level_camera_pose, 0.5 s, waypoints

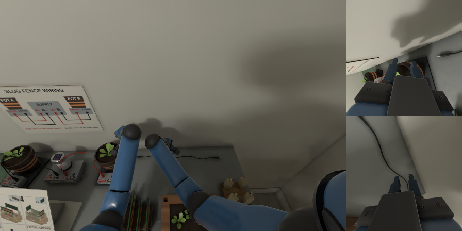R -7 762 497, 37 87 34, 21 -43 88, 26. L -277 659 509, -48 75 45, 63 65 -42, 37. Base. Camera 1682, 0 69 72, 100 0 0
R498691374537587534521457588026 L431665377452575545563565458037 B500500500

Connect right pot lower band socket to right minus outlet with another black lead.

R530696376565574519507469595026 L442679377445575536518553417037
